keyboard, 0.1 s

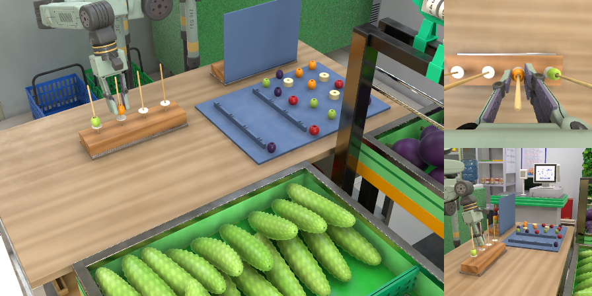R -292 824 1266, 15 96 -25, -85 0 -53, 24. Base. Camera 934, -1 61 79, 100 1 0

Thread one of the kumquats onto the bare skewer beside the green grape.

> f2 z14
